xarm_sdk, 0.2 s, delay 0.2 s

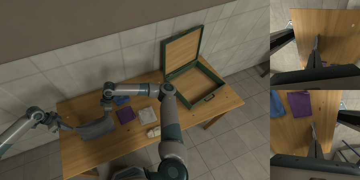R 550 -39 236, -15 31 -94, -96 17 21, 2. L 548 210 236, -15 -31 -94, 96 18 -21, 2. Base. Camera 102 -125 1168, 52 -16 -84, -36 -93 -4
right.set_servo_cartesian([550.2, -39.2, 235.6, 167.6, 15.9, -103.7])
right.set_gripper_position(16)
left.set_servo_cartesian([548.5, 209.8, 235.6, -167.4, 15.8, 104.1])
left.set_gripper_position(12)
base.move(0.0, 0.0, 0.0)

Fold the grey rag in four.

right.set_servo_cartesian([600.8, -39.8, 199.5, 164.7, 15.1, -104.1])
right.set_gripper_position(19)
left.set_servo_cartesian([599.2, 209.6, 199.8, -164.4, 14.9, 104.4])
left.set_gripper_position(20)
base.move(0.0, 0.2, 0.0)
